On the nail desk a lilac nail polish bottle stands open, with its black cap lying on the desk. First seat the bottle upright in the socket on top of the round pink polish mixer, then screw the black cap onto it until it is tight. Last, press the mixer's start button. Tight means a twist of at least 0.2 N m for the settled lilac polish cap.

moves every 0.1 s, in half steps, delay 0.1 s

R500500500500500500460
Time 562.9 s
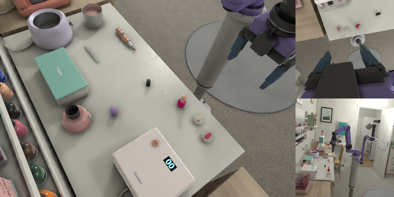C559 R571591328500600500443500582094e581513391

R490504501499500501500
R474512502496500507500
R453524503494500508500
R435534504493498510500
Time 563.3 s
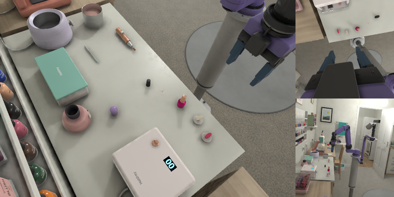C559 R567593328497600498443500582055e581513391

R421542507493498510500
R412544509493498510500
R408546511494500508500
R406548509493500510500
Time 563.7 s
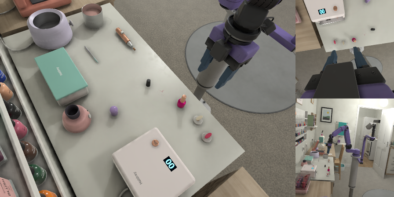C559 R549602330490599492442500582054e575514391

R408548508493500510500
R408546508493498510500
R408546508493498510500
R408546508493500510500
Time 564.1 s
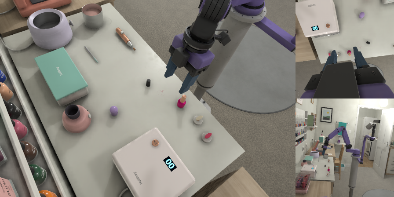C559 R528613332483598487441501581054e565518388

R408546508493500510500
R406548509493498510500
R408546508493498510500
R408546508493500510500
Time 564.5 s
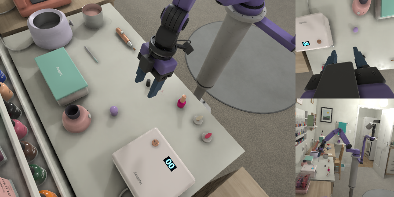C559 R507624334477596482441501581054e553525385

R411552508493500510500
R418558507493500510500
R431566505493500510500
R448570503494498511500
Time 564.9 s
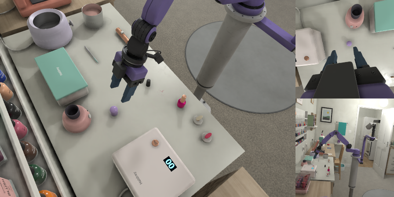C559 R488636335470593477441501581054e540536383

R465566501494498511500
R482558498493500510500
R490544498494500508500e486534494
R494528497496500507500e493532515
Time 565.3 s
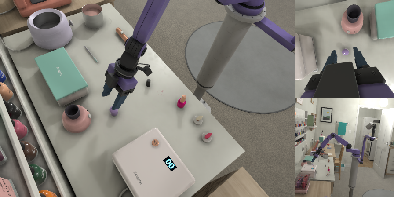C559 R481651336464589473440500580054e533546380

R496518498494500506500
R501510499496500504500
hold
hold
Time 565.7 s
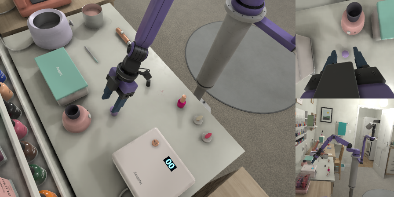C559 R480654336460587470440500580054e532552384

R500500500
hold
hold
hold
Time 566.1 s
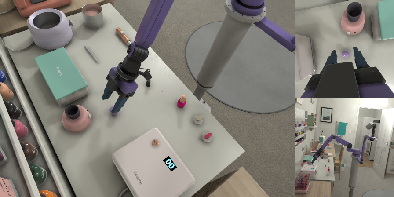C559 R480654335460587470440500580054e532553384

R503512500500500500492
R506524500
R504532499
R501534499
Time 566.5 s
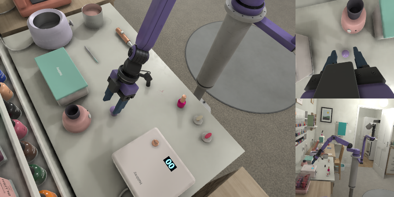C559 R481658335460587470440500580050e532555384

R500528500
R500520500
R501510501
hold
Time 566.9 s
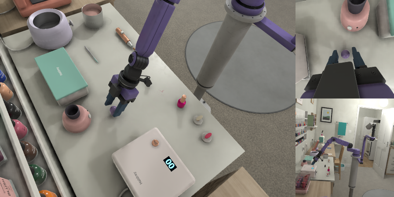C559 R481663335460587470440500580046e532561384

R500500500
R501500499500500500476
hold
R500500500
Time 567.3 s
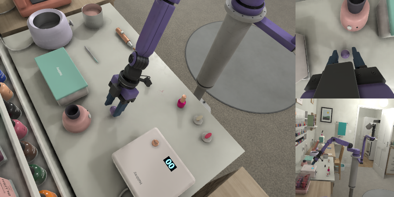C559 R481663335460587470440500580046e532562385

hold
hold
hold
R500484500500500500493
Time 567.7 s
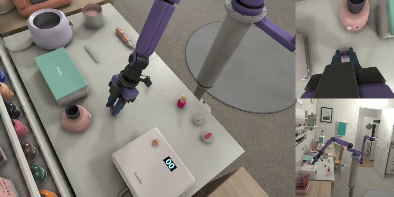C559 R481663335460587470440500580028e532562385

R500466500500500500504
R497442497500502500500
R492426497
R479428495500502500500
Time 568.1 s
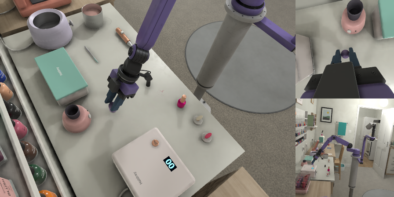C559 R481654335460587470441500580028e533555384

R468436492
R454446489501502501500
R430460481500502500500
R414478477500502500500
